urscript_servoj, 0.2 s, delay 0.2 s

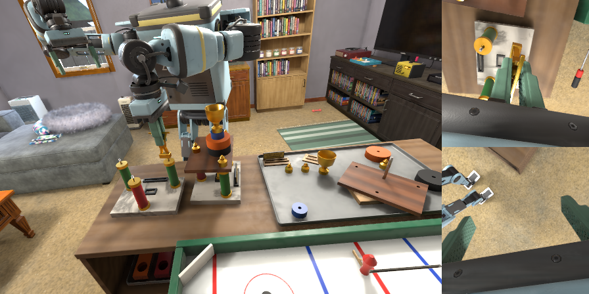R joints 110 66 -67 123 110 -98 0, 362 -266 1200, 13 22 -97, 88 -47 1, 110. L joints 101 18 -87 64 88 -92 -38, 581 125 1040, 0 0 -100, 99 10 0, 11. Torso joints 498. Base. Camera 1020 423 1301, -82 -25 -52, -23 97 -10
servoj([1.9139, 1.1559, -1.1668, 2.1524, 1.9128, -1.7074, -0.0087]) # right
rq_move(0) # right
servoj([1.7691, 0.3112, -1.5158, 1.1194, 1.5341, -1.6123, -0.6606]) # left
rq_move(230) # left
set_torso([0.498])
set_base([0.000, 0.000, 0.0000])

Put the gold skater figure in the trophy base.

servoj([1.9130, 1.1565, -1.1673, 2.1529, 1.9128, -1.7062, -0.0090]) # right
servoj([1.6604, 0.1358, -1.5364, 0.9980, 1.4607, -1.5177, -0.5322]) # left
rq_move(255) # left
set_base([0.000, 0.000, -0.0001])
